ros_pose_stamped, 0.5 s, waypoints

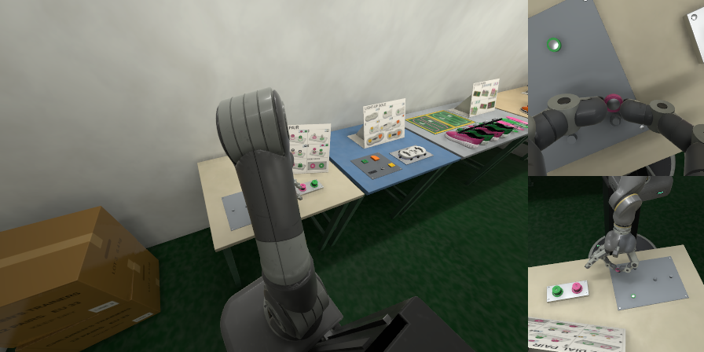R 487 -253 87, 24 -17 -96, -59 -81 0, 11, tips 0 -20 158, 30 115 164, 0 14 160, -30 115 164. Camera 10 115 777, 62 -37 -70, -52 -86 0
pose: {position: {x: 0.4870, y: -0.2530, z: 0.0868}, orientation: {x: 0.941, y: -0.305, z: 0.141, w: 0.044}}
gripper: {position: 0.0107}
thumb: {thumb_x: 0.0000, thumb_y: -0.0203, thumb_z: 0.1579}
index: {index_x: 0.0303, index_y: 0.1151, index_z: 0.1643}
middle: {middle_x: 0.0000, middle_y: 0.0137, middle_z: 0.1603}
ring: {ring_x: -0.0303, ring_y: 0.1154, ring_z: 0.1644}

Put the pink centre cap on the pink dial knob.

pose: {position: {x: 0.4799, y: -0.3987, z: 0.0936}, orientation: {x: 0.926, y: -0.357, z: 0.113, w: 0.041}}
gripper: {position: 0.0000}
thumb: {thumb_x: 0.0000, thumb_y: -0.0183, thumb_z: 0.1570}
index: {index_x: 0.0303, index_y: 0.1148, index_z: 0.1645}
middle: {middle_x: 0.0000, middle_y: 0.0109, middle_z: 0.1591}
ring: {ring_x: -0.0303, ring_y: 0.1150, ring_z: 0.1647}
